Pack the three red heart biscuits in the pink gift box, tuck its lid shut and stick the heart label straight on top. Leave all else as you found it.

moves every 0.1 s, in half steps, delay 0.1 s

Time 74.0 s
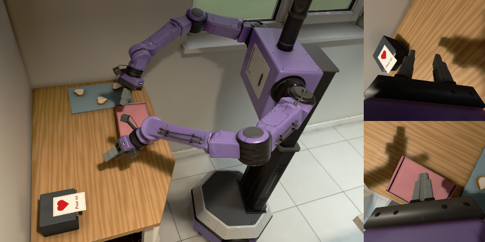C544 R463707483473589463420500560000e533643565 L460716415429570495553558562041e570649383

L499500413457504533497
L497500413457504533500
L496504416457504533497
L493512419457504533500
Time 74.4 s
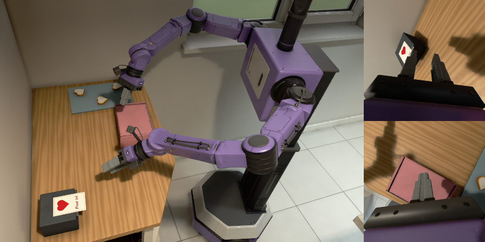C544 R463707483473589463420500560000e533643565 L460716402418555482542578546034e575653379

L488518423457504533500
L483530427457504533500
L478540436457504533500
L474550448460504530500
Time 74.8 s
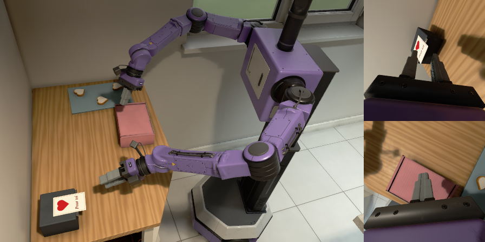C544 R463707483472589463420500560000e533643565 L459718389410535473528593526031e577659378

L474550459465504526500
L480538475
L489522487486502509500
hold
